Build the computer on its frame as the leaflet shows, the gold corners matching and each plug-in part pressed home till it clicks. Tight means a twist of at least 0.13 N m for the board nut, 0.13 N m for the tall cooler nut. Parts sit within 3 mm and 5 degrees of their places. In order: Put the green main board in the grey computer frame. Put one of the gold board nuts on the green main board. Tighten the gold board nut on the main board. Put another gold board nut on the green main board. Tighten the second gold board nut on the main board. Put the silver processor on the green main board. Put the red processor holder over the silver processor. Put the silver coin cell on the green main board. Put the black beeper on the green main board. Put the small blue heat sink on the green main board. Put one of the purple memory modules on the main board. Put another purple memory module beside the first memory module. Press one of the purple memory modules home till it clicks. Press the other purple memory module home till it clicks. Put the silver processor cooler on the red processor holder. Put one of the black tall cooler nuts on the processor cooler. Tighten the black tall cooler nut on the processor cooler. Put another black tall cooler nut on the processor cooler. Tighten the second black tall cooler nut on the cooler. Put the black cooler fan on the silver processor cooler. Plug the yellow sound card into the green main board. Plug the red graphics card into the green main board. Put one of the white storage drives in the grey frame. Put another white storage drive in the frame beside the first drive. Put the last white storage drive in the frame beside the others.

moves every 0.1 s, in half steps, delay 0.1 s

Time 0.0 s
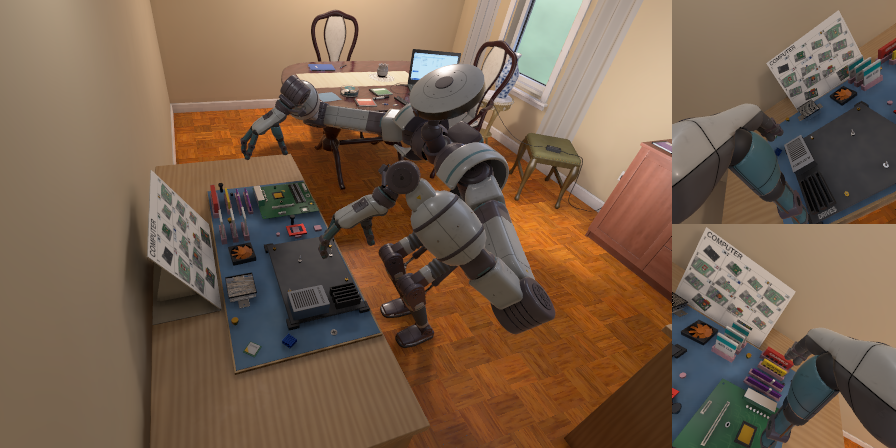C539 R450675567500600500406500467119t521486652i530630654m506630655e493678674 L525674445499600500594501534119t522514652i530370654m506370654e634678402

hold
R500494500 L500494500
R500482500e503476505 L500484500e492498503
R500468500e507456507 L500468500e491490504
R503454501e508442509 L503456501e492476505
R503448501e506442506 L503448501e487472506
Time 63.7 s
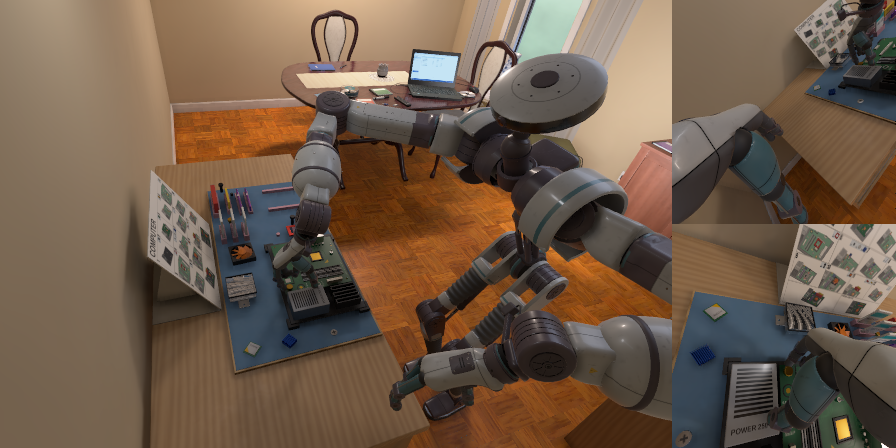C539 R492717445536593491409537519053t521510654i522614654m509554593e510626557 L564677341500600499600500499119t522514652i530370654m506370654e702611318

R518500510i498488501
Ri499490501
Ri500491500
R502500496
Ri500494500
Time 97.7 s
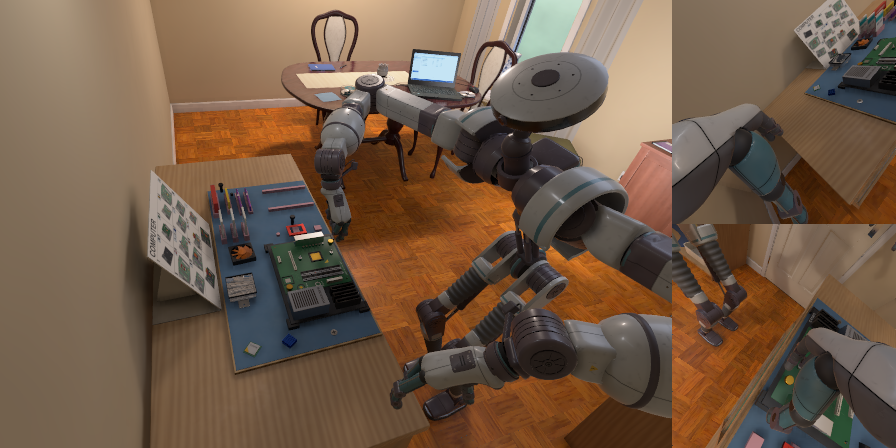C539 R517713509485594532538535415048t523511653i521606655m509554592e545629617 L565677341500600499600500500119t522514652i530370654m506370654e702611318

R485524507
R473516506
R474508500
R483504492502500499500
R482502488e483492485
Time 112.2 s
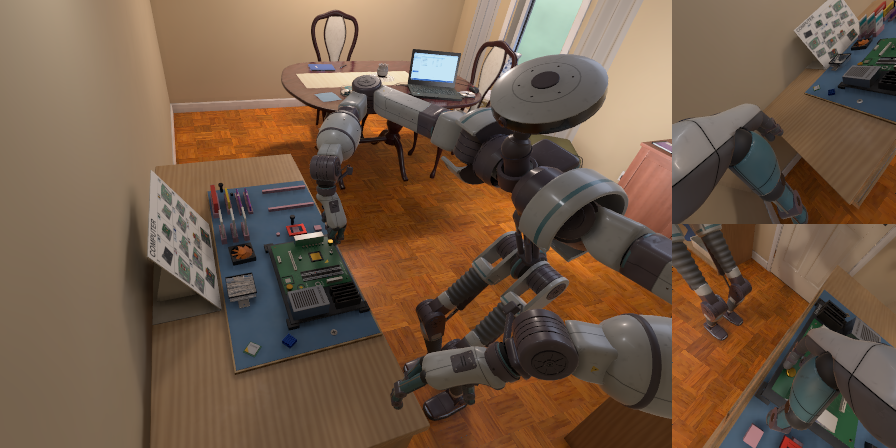C539 R513717509485593534540537416053t522509653i524611654m509554592e541629614 L565676341500600499600500500119t522514652i530370654m506370654e702612318

R473502499i496495500
R476502504i497491501
R481502507i499489501
R488500508i501488501
Ri501489501
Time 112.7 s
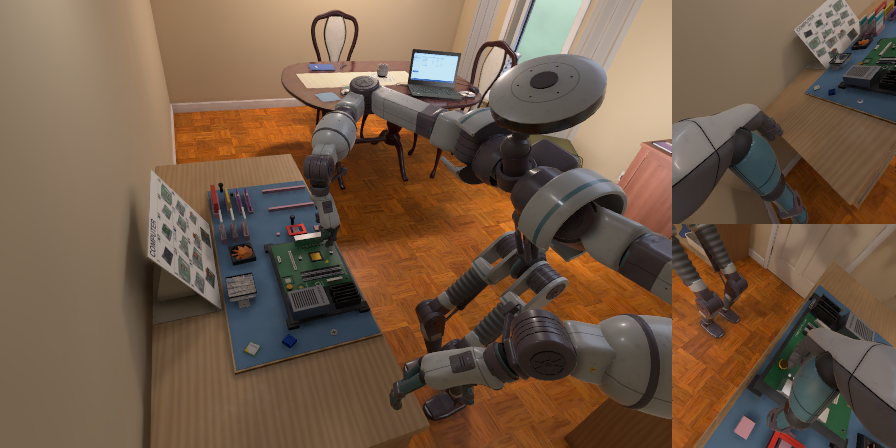C539 R507717509484593534538537415052t522509653i520609654m509554592e540629613 L565677341500600499600500500119t522514652i530370654m506370654e702612318

Ri501491500
Ri501492500
hold
R500498500i501496500
R490494488i501498500
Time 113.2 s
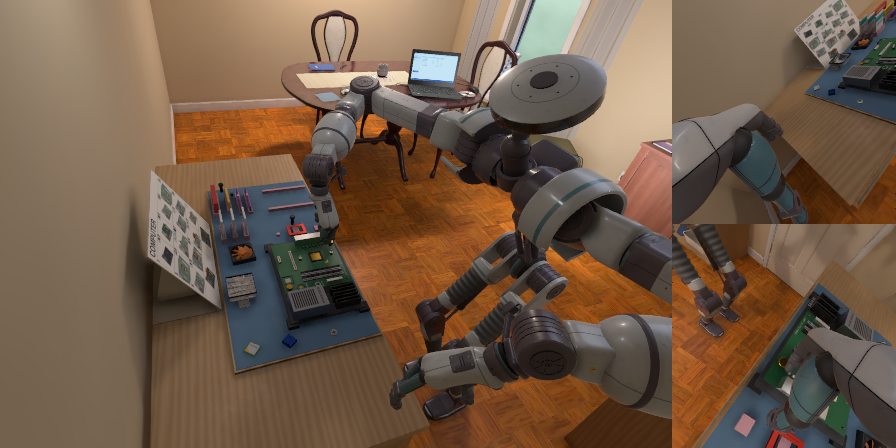C539 R507717509484593534537538415048t522509653i520602655m509554592e540629613 L565677341500600499600500500119t522514652i530370654m506370654e702612318

R494490476i501499500
R526490467i501502500e484490482
R557494478i500505500
R560498516i500505500
R539504549
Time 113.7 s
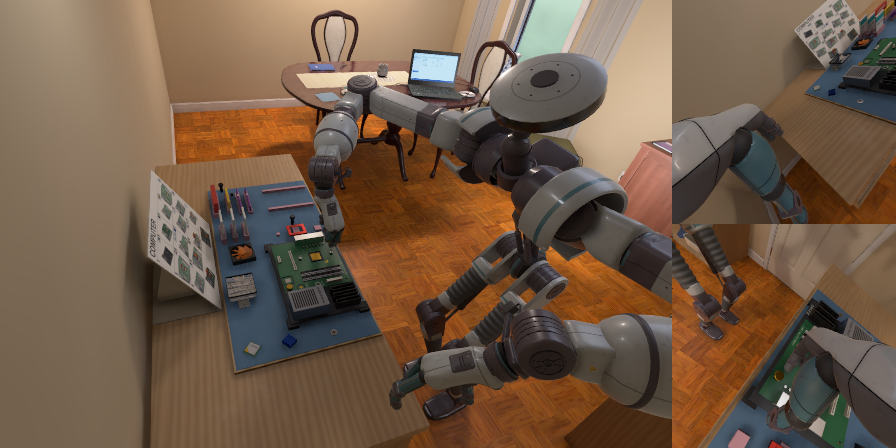C539 R514715505484592535538538416049t522509653i521605655m509554592e539628612 L565677340500600499600500500119t522514652i530370654m506370654e702611318

R503508546
R476512522
R475510497
R480504487
R480502484
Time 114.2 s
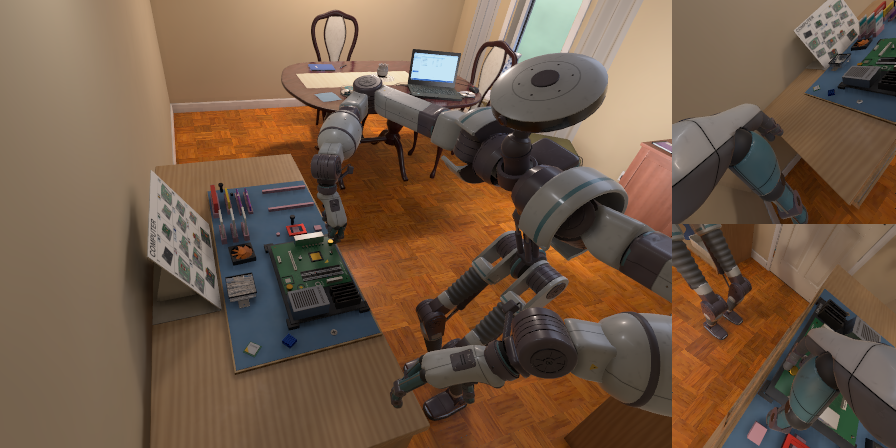C539 R513717510485593534540537416050t522509653i525605655m509554592e543629615 L565676341500600499600500500119t522514652i530370654m506370654e702611318

R475502487
R471502492
R473502499i495494500e493492493
R476502506i496490500
R477498505i498489501
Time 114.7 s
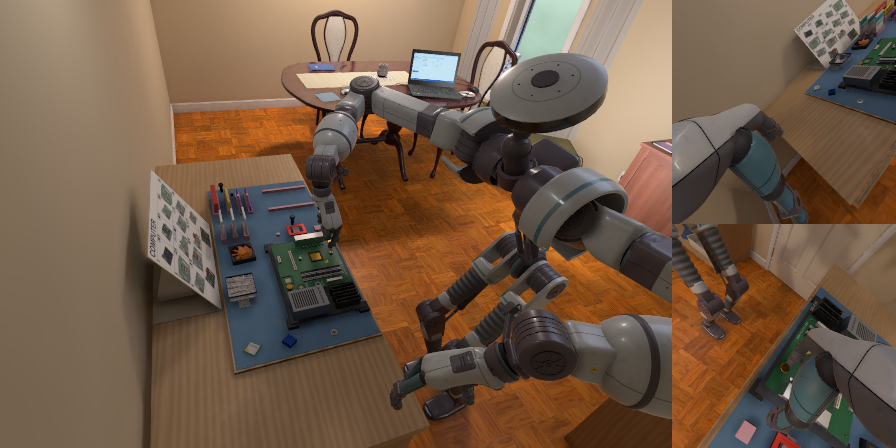C539 R508717508485593534539537416053t522509653i519612654m509554592e540628613 L564677340500600499600500500119t522514652i530370654m506370654e702611318

R480494494i500489501
R491490479i500492500
R526490467i501499500
R558494475i501503500
R560498516i501504500
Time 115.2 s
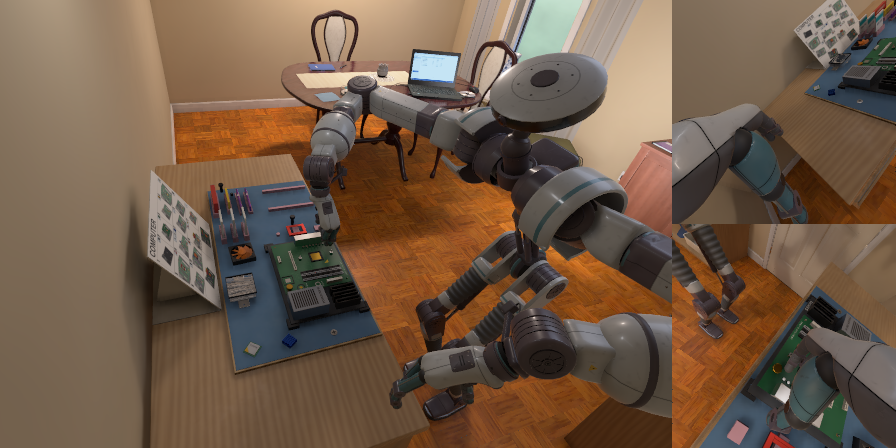C539 R511715504484593534538538416049t522509653i521603655m509554592e538628610 L564677341500600499600500500119t522514652i530370654m506370654e702611318

R539504549i500503500e544502543
R503510546i500502500e530500528
R475512521
R473510499
R479500485
